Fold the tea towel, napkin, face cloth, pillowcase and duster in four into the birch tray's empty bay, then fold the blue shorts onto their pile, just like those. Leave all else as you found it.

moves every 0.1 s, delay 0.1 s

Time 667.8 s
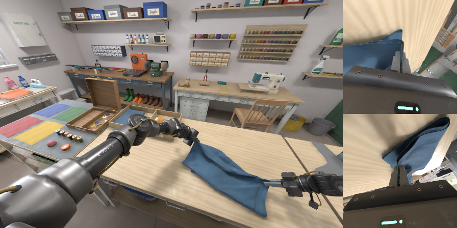C535 R626669319438571534434476429003e652577245 L551666390562574526554436555003e467585333

R504508507 L507514511
R503505504499501500500 L505509507501500498500
R501502502
hold
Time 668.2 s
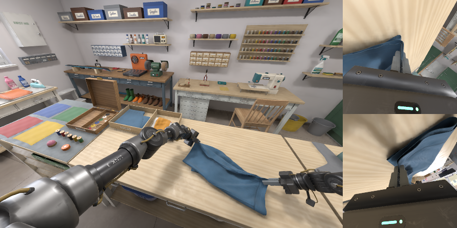C535 R628672322439572533433475431003e650579249 L554672394565572526552434553003e478595325

L499499500501500500500
hold
L499500501
hold
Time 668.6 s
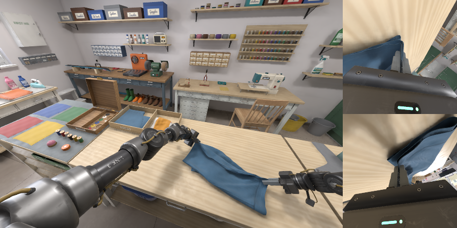C535 R628672322439572533432475431003e651579250 L554672394565571527552433553003e478595325

L500500500
R500499500
hold
hold
